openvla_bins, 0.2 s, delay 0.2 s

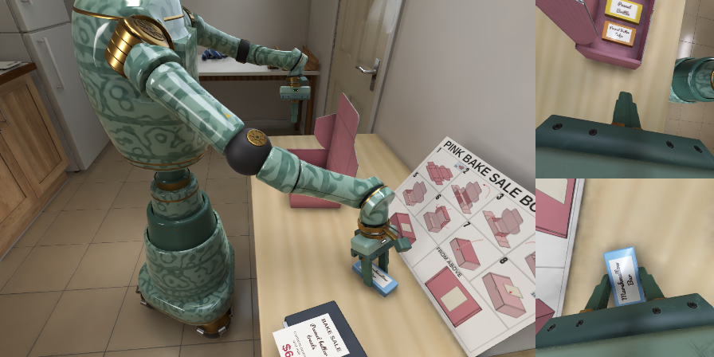R 263 234 697, 16 93 34, -81 32 -49, 48. L 101 -226 1099, 0 97 23, -100 0 -2, 0. Base. Camera 603, 1 -82 -57

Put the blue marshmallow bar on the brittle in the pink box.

123 99 115 129 125 126 93 128 128 128 128 128 128 0 128 128 128
